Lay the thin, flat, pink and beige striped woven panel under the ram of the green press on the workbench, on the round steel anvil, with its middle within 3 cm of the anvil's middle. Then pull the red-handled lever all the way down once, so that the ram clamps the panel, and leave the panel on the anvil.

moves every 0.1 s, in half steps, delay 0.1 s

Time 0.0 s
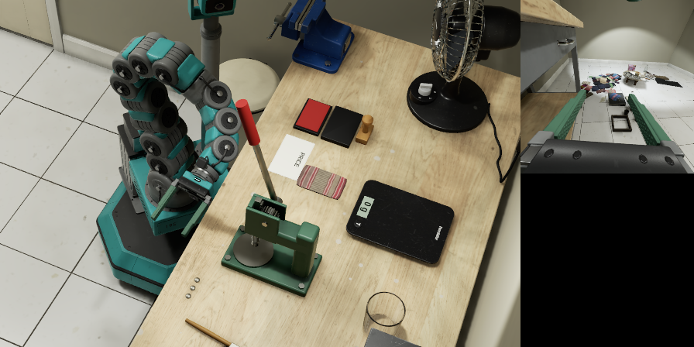C553 R468953549450522416414501551080e466905643

hold
R499496498
R499484498e500484500
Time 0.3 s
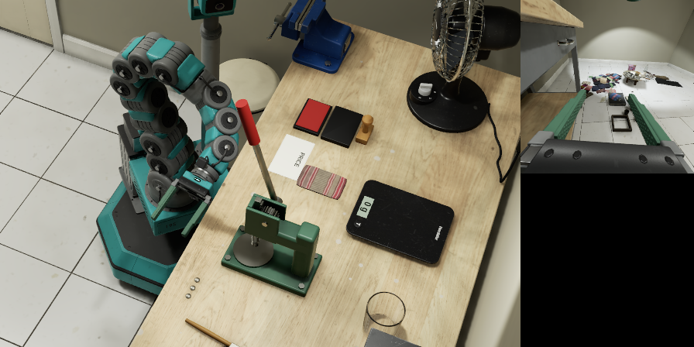C553 R468953549450522416414501551080e465905643

R498468501e500466500
R498454501e498456501
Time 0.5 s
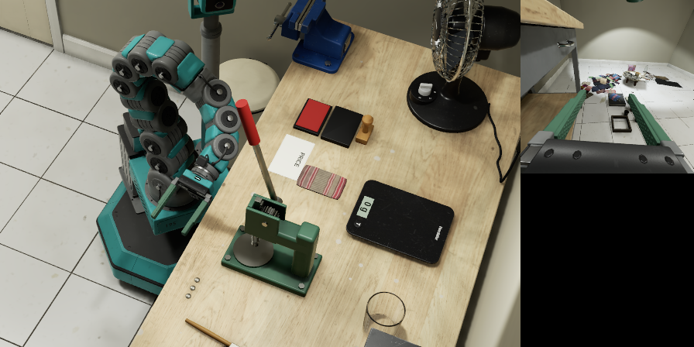C553 R468950549450522416414500551080e465904643

R499446498e496454502
R499450498e498456501
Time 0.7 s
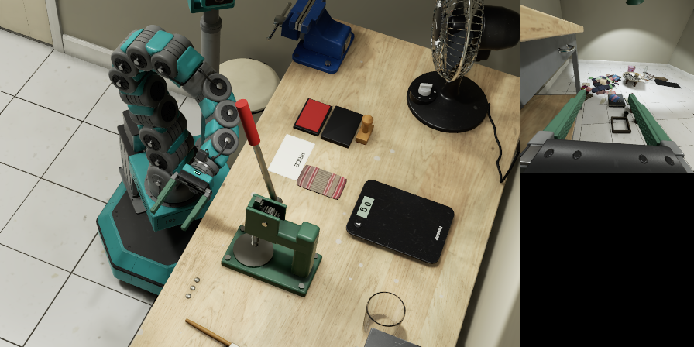C553 R467945549450522416414500551080e465899643

R499458498e500458500
R499462498e502460499
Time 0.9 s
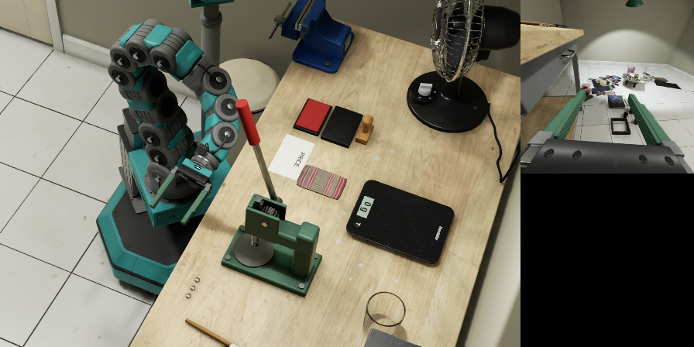C553 R467939549450522416414500551080e465894643

R500462500e503460501
R500462500e502460499
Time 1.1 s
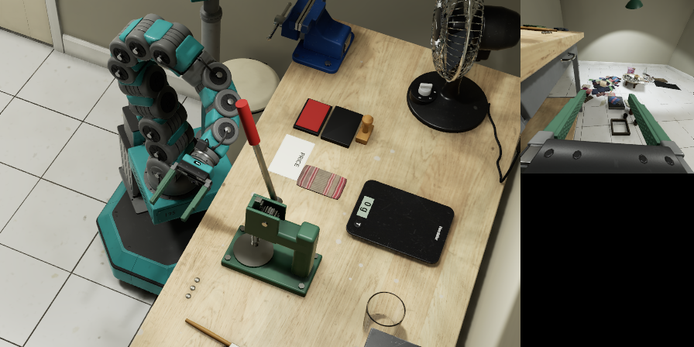C553 R468935549450522416414500551080e465889643

R499470498e506462498
R499486498e506478498
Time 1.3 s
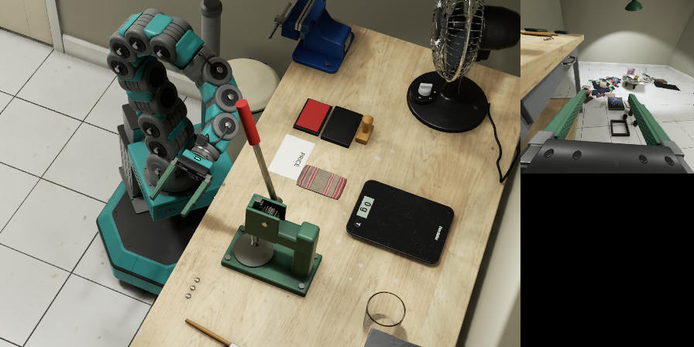C553 R468931549450522416414500551080e465885643

hold
hold
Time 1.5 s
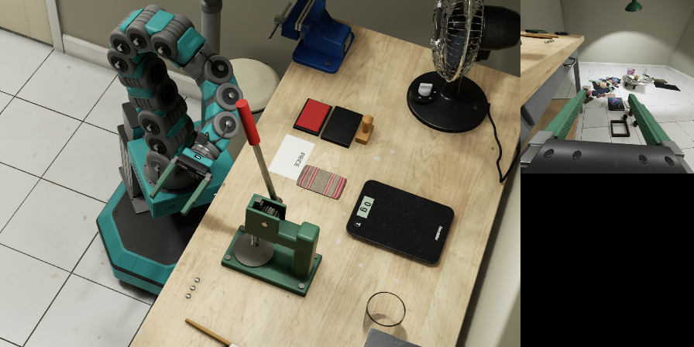C553 R468930549450522416414500551080e466882643

hold
hold
R494488492498496501500
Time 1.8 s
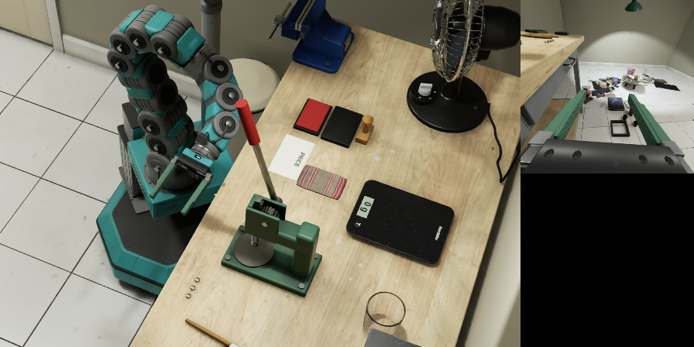C553 R468930549450522416414500551080e466882643

R492474482497492499500
R492456471495486498500
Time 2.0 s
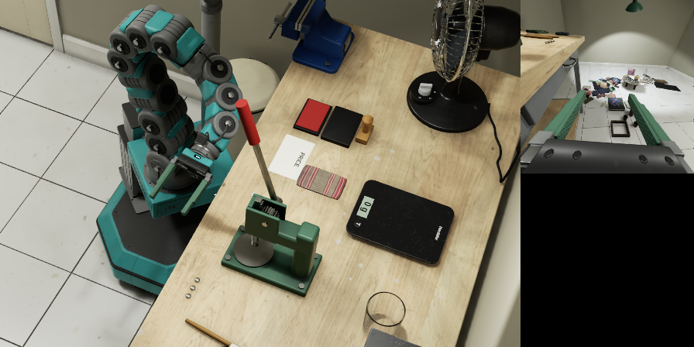C553 R467929548451521415413500550080e465882644

R495442459491478499500
R499432452488472498500e478498540
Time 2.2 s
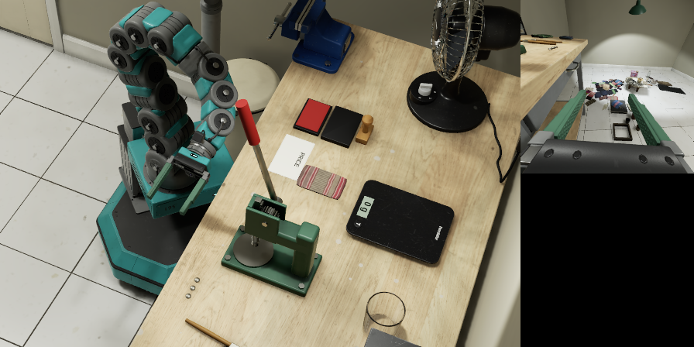C553 R467925545455520413411502546080e463881647

R507430451487470499500e482496534
R521432454489466500500e500494530
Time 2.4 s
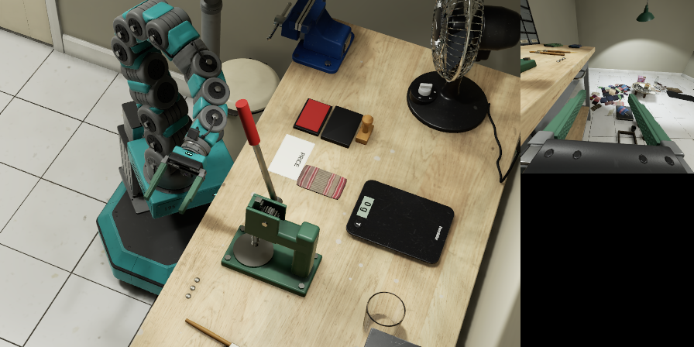C553 R466917540463516409408504538080e462881651

R539440459493462503500e512494528
R556452469493460505500e509496520
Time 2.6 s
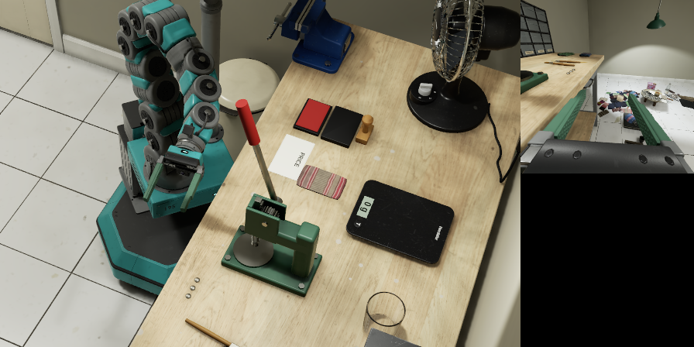C553 R468910535473512404404505527080e462880653

R571466482497460508500e495496509
R577478493501460508500
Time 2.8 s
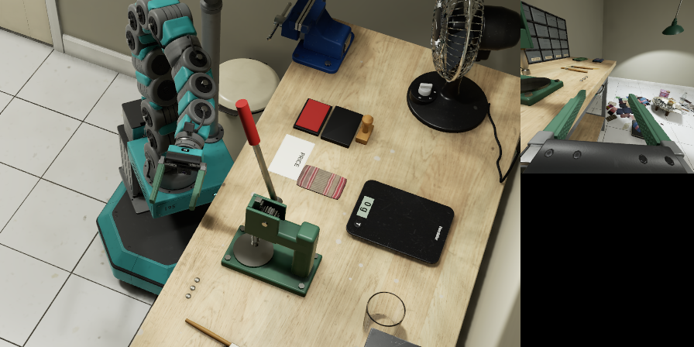C553 R474905531486510401401503514080e464880655

R575486498503460507500
R571494504506460508500
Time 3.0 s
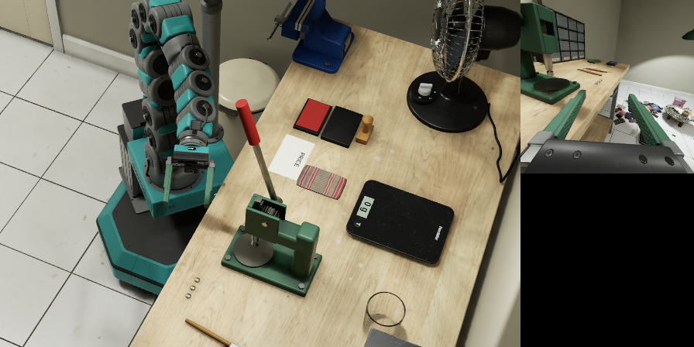C553 R483902530500510400400499500080e463879655

R568500510508460509500
R563502514508460509500
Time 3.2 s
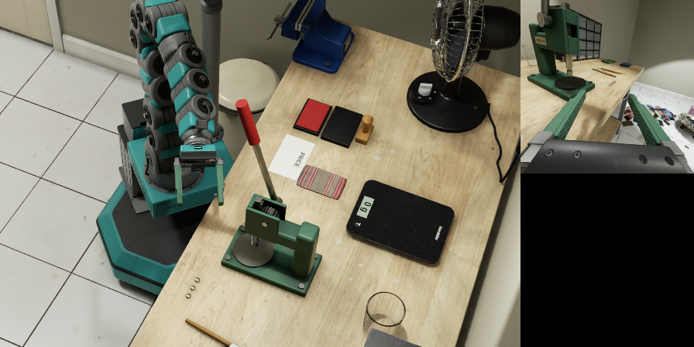C553 R490902531513512402401496487080e461878655

R557500517508462509500
R556498519509462511500
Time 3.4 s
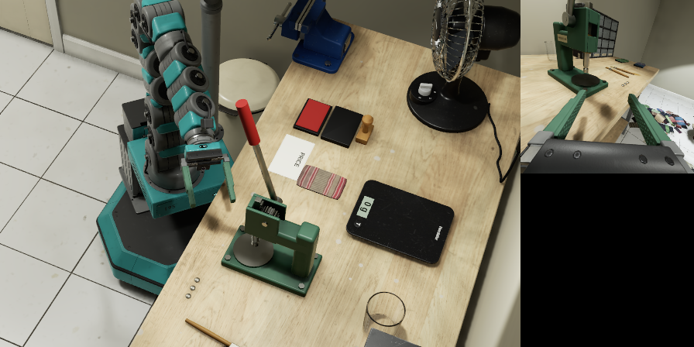C553 R497902532526516405404493473080e458878654

R558498523511462510500
R557502526513462510500
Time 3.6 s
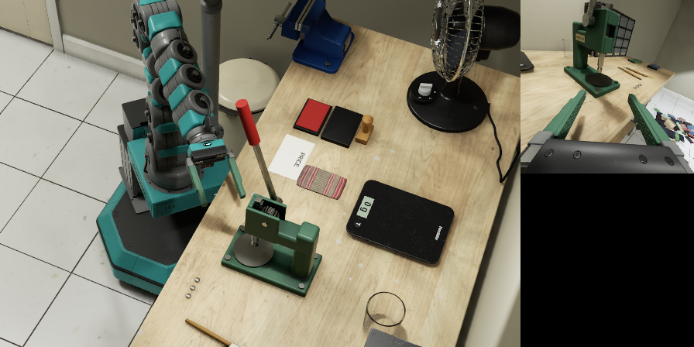C553 R502902534534519408407491464080e458877654

R556500528513464510500
R557498530516464511500
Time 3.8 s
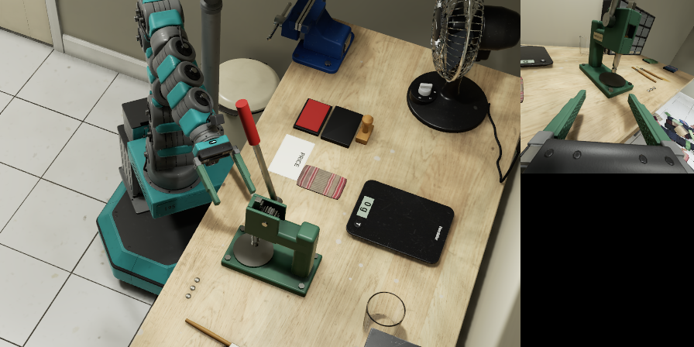C553 R510903537547527416415488449080e459875653

R560500533518466512500e521480478
R559500536519468514500e516478471
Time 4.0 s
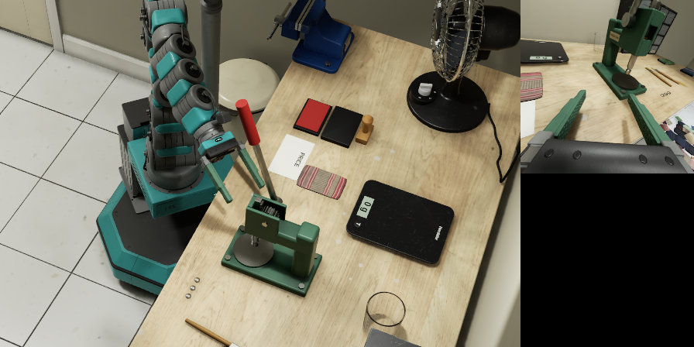C553 R516903541556534424422488438080e462873652

R559502540521468513500e507478466
R559500542522468515500e506478463
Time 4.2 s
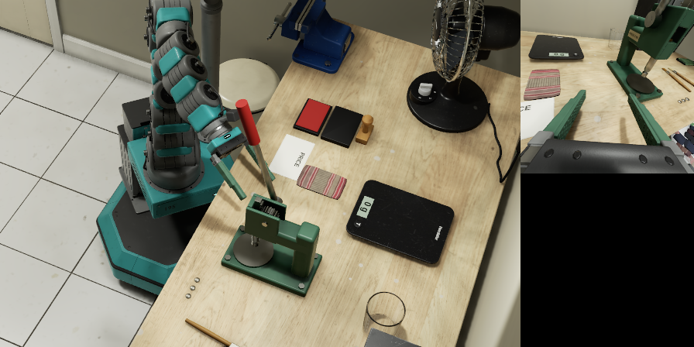C553 R523903544561542433430488429080e465871650

R558500545521470517500e512480462
R557496547521474517500e522480464
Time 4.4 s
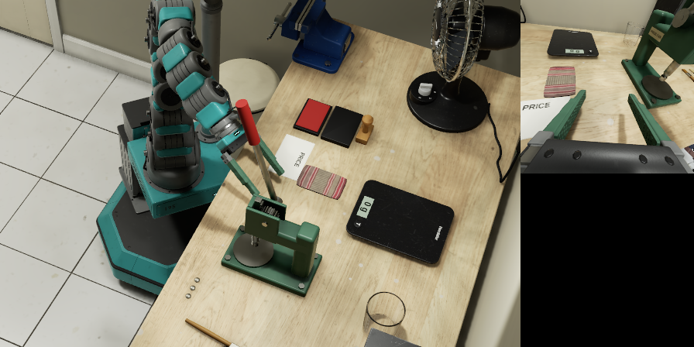C553 R528903548564549441437490423080e467868647

R556498550523474518500e527480462
R551498548521476517500e532484462
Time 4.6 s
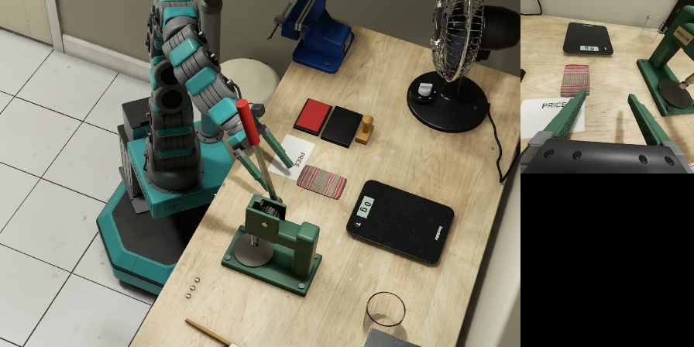C553 R536903554566560454447492415080e470866643

R546498541517480514500e533488466
R536500532514484512500
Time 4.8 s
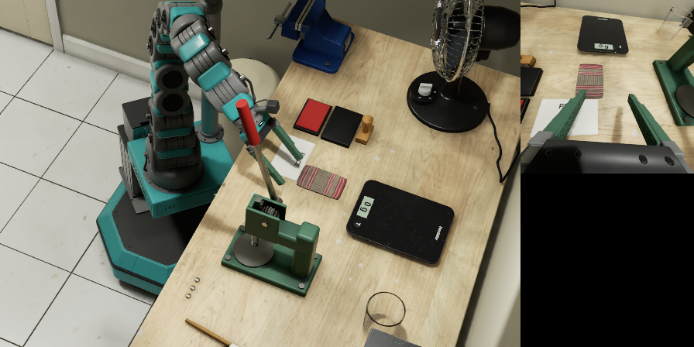C553 R541903559564568464455495411080e474865640

R524498525512488508500
R513496514
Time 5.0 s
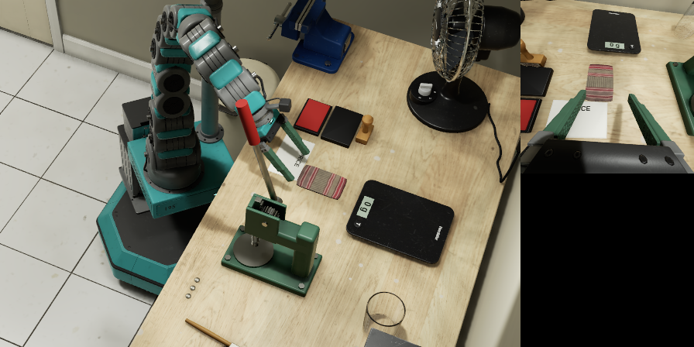C553 R546903563562573471460498408080e477864637

hold
R499500503
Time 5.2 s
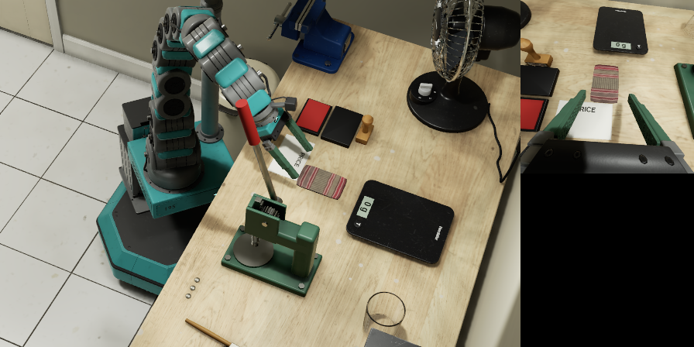C553 R547903564562575474462500408080e479863636

hold
R498498501
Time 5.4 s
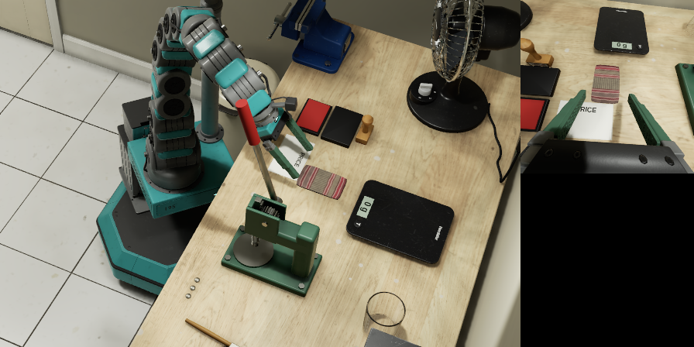C553 R548903565562574475462500407080e478863636

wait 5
R497498499
hold
R497498499
hold
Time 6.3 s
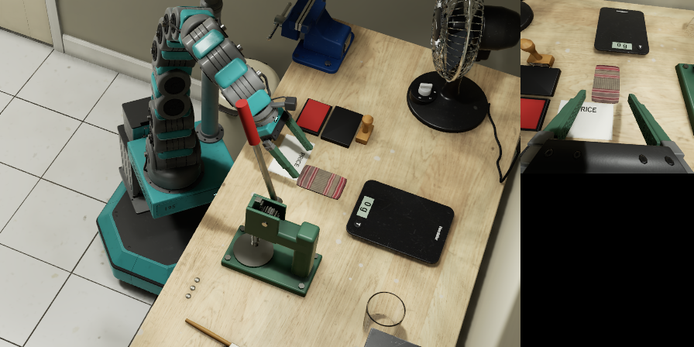C553 R547903565562574475462500407080e478863636

hold
R504508498
R509518496
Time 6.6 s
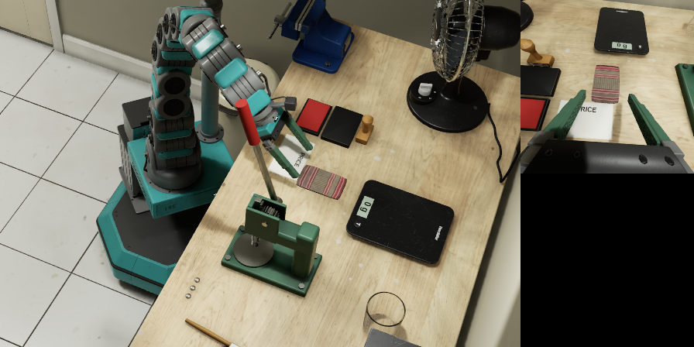C553 R547903564562574475462500407080e478863635

R515528495
R519534494
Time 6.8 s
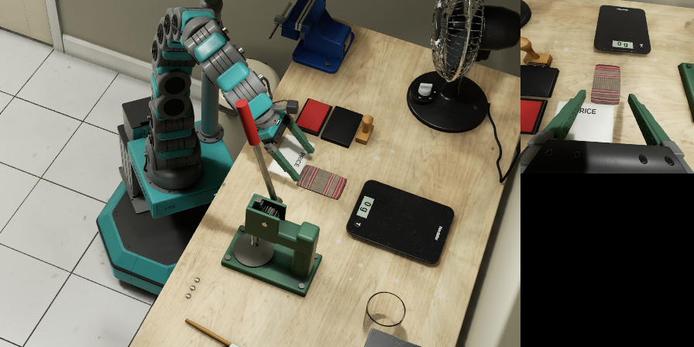C553 R549906564562574475463500407080e479864635

R517532495
R509526496
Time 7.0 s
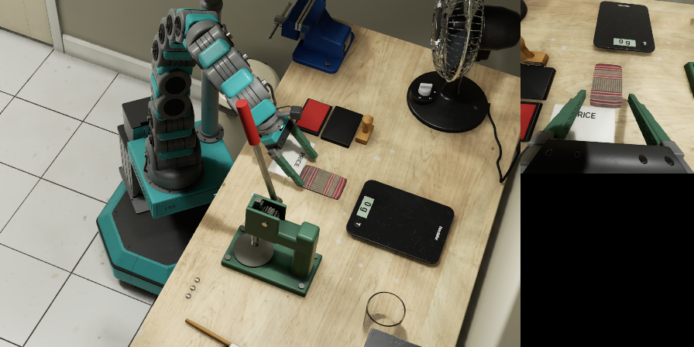C553 R551910563562574475463500407080e481865635

R504520498
R504514498
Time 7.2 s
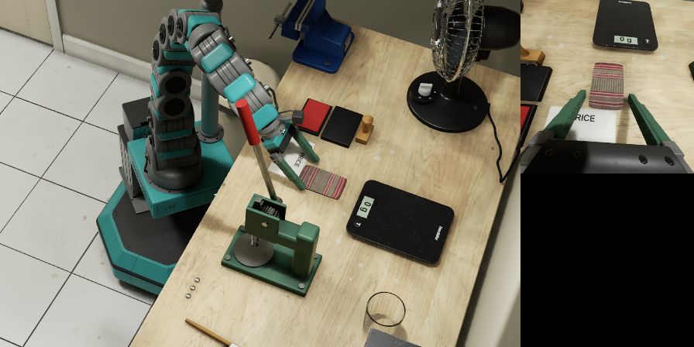C553 R552913563562574475463500407080e482866635

hold
hold
